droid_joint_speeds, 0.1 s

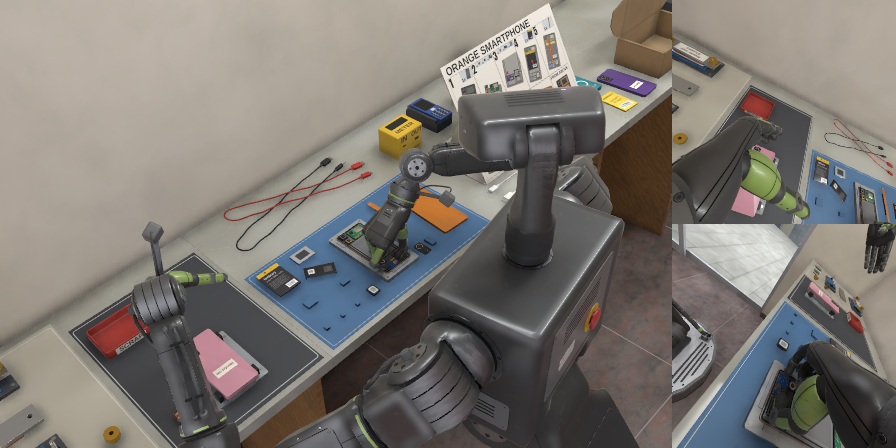R joints 46 61 -58 106 98 -62 -48, 405 -203 13, -2 3 -100, 15 99 2, 16, tips 17 25 107, 18 68 108, 6 45 64, -10 42 58, -22 41 52. L joints 47 41 -17 103 69 -86 78, 541 191 229, 3 -83 -56, -88 -29 38, 96, tips 15 12 123, 21 -106 124, 4 -106 125, -13 -107 122, -28 -104 102. Torso joints 435. Base. Camera -269 730 1148, 49 -57 -66, -80 -60 -8

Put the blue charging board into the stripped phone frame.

[-0.02, 0.00, -0.01, 0.01, -0.01, 0.02, 0.00, 0.99, 0.000, 0.000, 0.000, 0.000, 0.000, 0.000, 0.000, 0.000, 0.000, 0.000, 0.000, 0.000, 0.000, 0.000, 0.000, 0.00, 0.00, 0.00, 0.00, 0.00, 0.00, 0.00, 0.00, 0.000, 0.000, 0.000, 0.000, 0.000, 0.000, 0.000, 0.000, 0.000, 0.000, 0.000, 0.000, 0.000, 0.000, 0.000, 0.000, 0.000, 0.000, 0.00]
